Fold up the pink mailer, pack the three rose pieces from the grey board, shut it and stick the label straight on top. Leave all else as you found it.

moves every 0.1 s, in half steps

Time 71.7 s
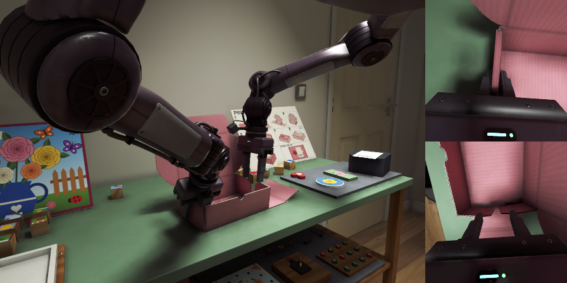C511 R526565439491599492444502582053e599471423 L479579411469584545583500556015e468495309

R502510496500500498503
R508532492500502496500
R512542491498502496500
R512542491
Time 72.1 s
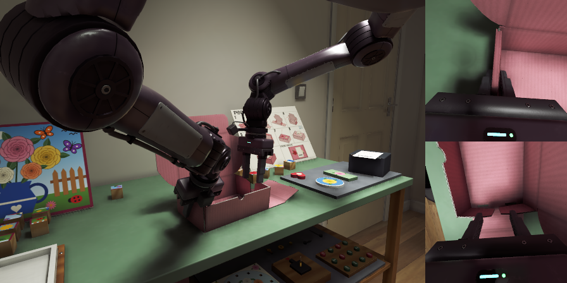C511 R526566439491599492444502583052e598471423 L480579411469584545583500556015e469494310

L498502502
hold
L498502502500500500493
hold
hold
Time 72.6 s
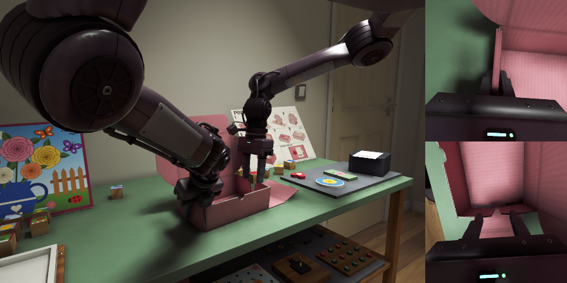C511 R526566439491599492444502583052e597472423 L480579411470584545583500556015e469495310

hold
hold
L502500504
L502502504502500502500
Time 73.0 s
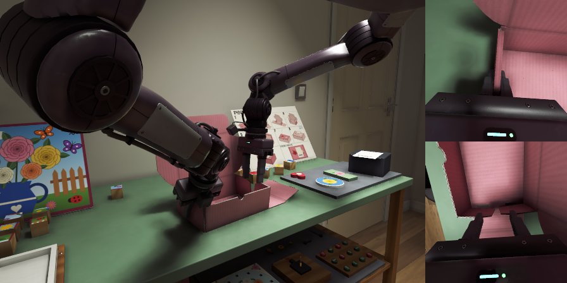C511 R526566439491599492444502583052e597472423 L479579411469584545583500556009e469495310

L500508506504500504500
L498514508510500508500
L497524512515500511500
R512540491 L495530512517500513497
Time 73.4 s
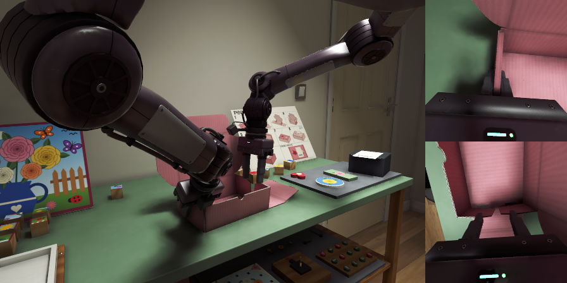C511 R526566439491599493444501583052e597471423 L479579411466579550583500556009e468494311

L495536512519500513506
L493536512519500513500
L493536512521500515507
L493534512521500515506
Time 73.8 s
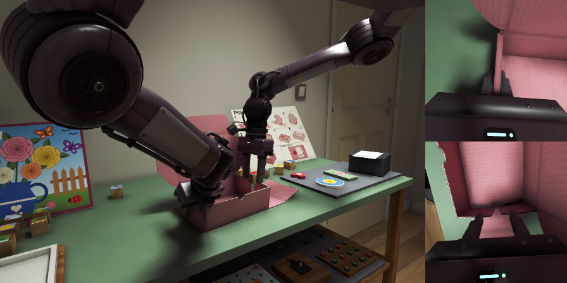C511 R526566439491599493444501583052e597472423 L478578412463575554583500556010e468494311

L495534512521500515500
L494536510
hold
hold
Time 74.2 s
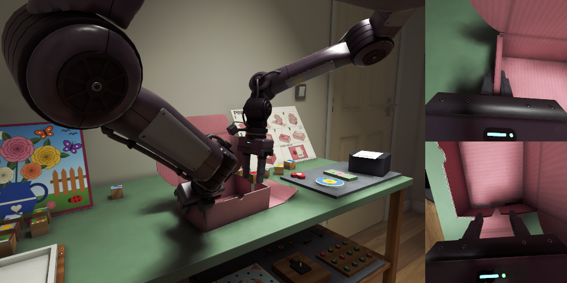C511 R526566439491599493444501583052e597472423 L478578412462574556583500556009e468494312

hold
hold
L496536508510500508490
R512538491 L496534508506500506500
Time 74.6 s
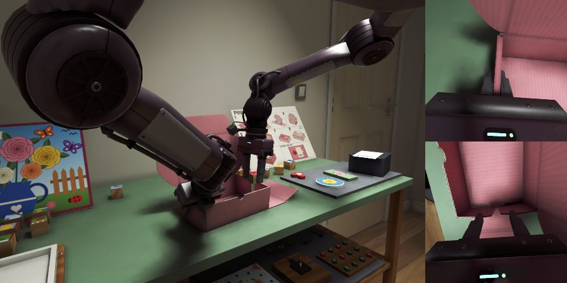C511 R526566439491599493444501583051e597472422 L478578412462574556583500556009e468494312

R514530491 L498530506502498502500
R516520493496500494490 L498526506498498498500
R522500497496504496500 L498524506498500498500
R530482505496512498477 L498522506498500500500
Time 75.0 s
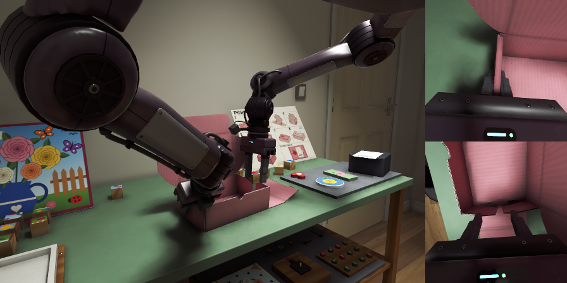C511 R529565439492599491446503584056e599472423 L478578413463575554583500556009e468494311

R545474524494530504500
R562478537492548508464
R570490541491564512500
R568502545491576514476
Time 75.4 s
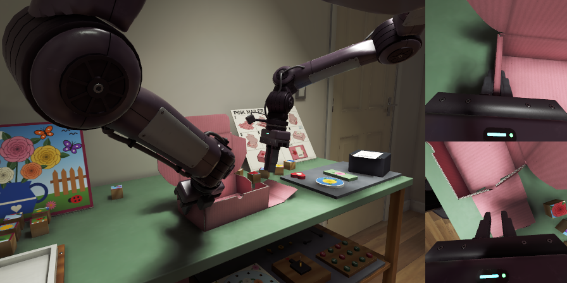C511 R542561447481598491484506598013e615470422 L478578413463576554583500556009e468494311

R562514551491584516500
R555524556489586519492
R543538556489586519500
R533550555491584516500
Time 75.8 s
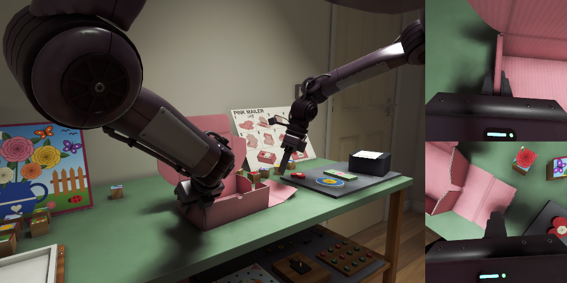C511 R554568459465594501546516587000e629472415 L478578413463576554583500556009e468494311

R520558541491576514500
R511560526493568512500
R504550510494550508500
R500538500496532506500
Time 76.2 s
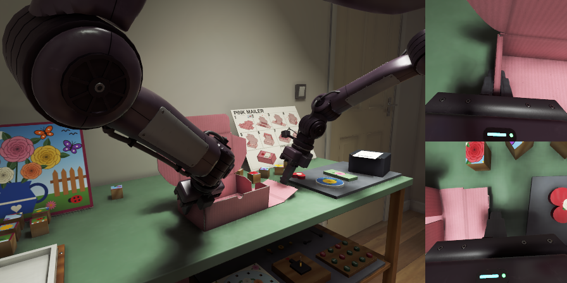C511 R556579464461591512578526558000e630479409 L478578413463576553583500556009e468494311

R494522498500516504500
R492512494500504500510
R488498495500500500508
R486488491500498502520e504494504
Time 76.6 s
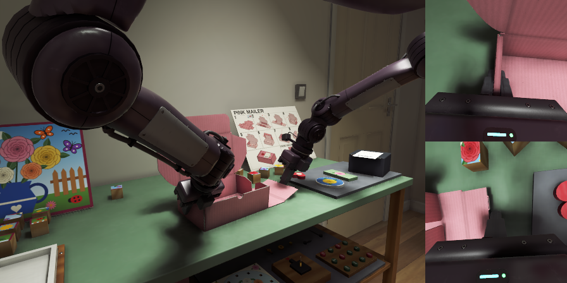C511 R555581463460591514580527554000e629481407 L478578413463576553583500556009e468494311

R488478491498498504500
R488466491496500506536
R477448485494500508500
R469436477494500508540
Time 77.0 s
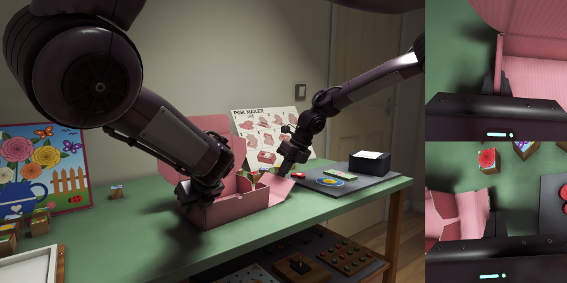C511 R551571461456589511578532553007e632478408 L478578413463576553583500556009e468494311

R459436472496500506540
R452446468500500504540
R446460464504502504531
R442472461506504506521
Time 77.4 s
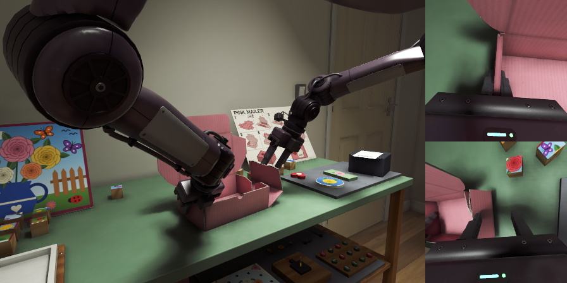C511 R541560454453587513578534552064e635477407 L478578413463576553583500556009e468494311

R436486457508502506500
R434498455508502506500 L498520498502500502500
R434514455506502504500e473526489
R438526457506502504500e469526489
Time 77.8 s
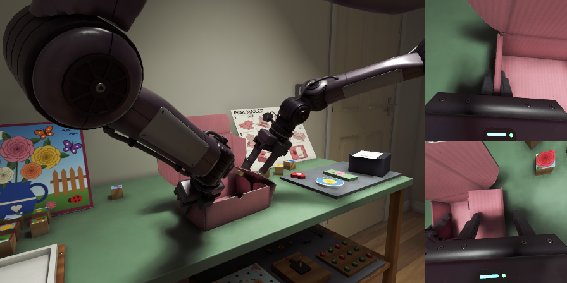C511 R527561444449584519578535553064e632482404 L478578413463576553583500556009e468494311

R450530466506502504500
R467532476506502504500
R483532487508504502500
R496532496510504500494
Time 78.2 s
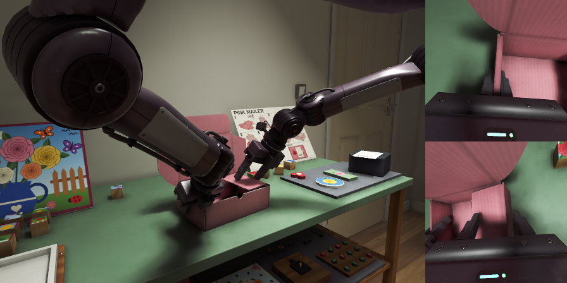C511 R520567440448582525578533553064e627487401 L478578413463576553583500556009e468494311

R502530502516502491500
R506528504521500483488
R506524504523500475500
R508522504521500471494
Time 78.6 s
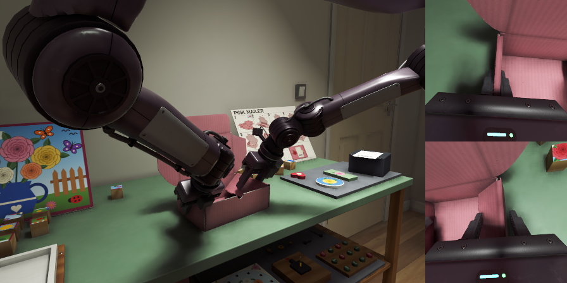C511 R521572440459583538582514556047e624489399 L478578413464577553583500556009e468494311

R506518504517500477500
R506518504511500483495
R504518504506500490500
R504518504504500494500
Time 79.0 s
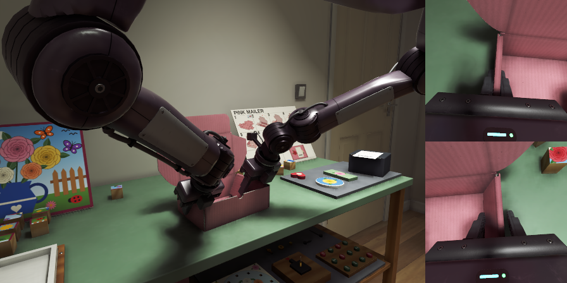C511 R522576441469584544582501557042e619490400 L478578413464577553583500556009e468494311

R506518504
R508516506500500500466
R506510504
hold
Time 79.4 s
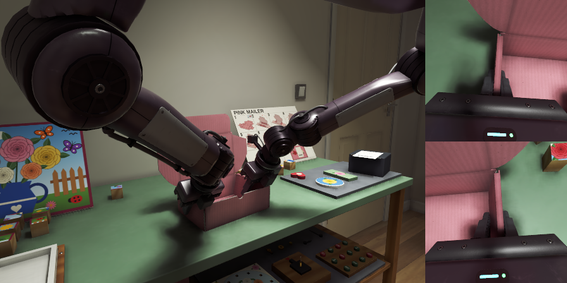C511 R523578441468584544582502557022e619490400 L478578414464577553583500556009e468494311

hold
hold
R500512502506500498500
R496514500508500500500
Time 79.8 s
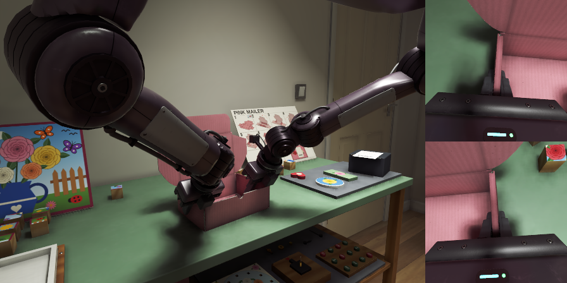C511 R524578442468582547583501556010e619490400 L478578414464577553583500556009e468494312

R494518504510500504500
R494522506512500507497
R492526508515498511500
R492530508517498511500
